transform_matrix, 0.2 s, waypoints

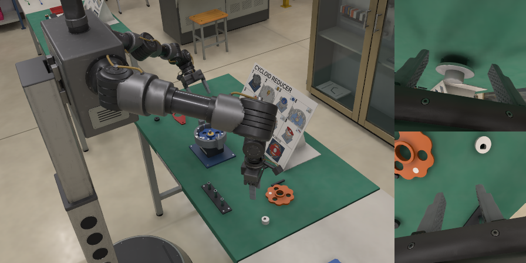R 436 -368 90, 0 0 -100, -75 -66 0, 46. L 610 398 36, 12 -60 -79, 98 20 0, 90. Base. Camera -126 -1241 1116, 32 75 -59, 89 -45 -9
right matrix: 0.662 -0.749 -0.002 0.436 -0.749 -0.662 0.002 -0.368 -0.003 0.000 -1.000 0.090; gripper: 0.046
left matrix: -0.158 0.980 0.121 0.610 0.773 0.199 -0.602 0.398 -0.614 -0.002 -0.789 0.036; gripper: 0.090
base: 0.000 0.000 0.000

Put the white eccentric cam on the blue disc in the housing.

right matrix: 0.661 -0.750 0.000 0.433 -0.750 -0.661 0.002 -0.422 -0.001 -0.001 -1.000 0.073
left matrix: -0.158 0.980 0.122 0.610 0.773 0.200 -0.602 0.398 -0.614 -0.001 -0.789 0.036
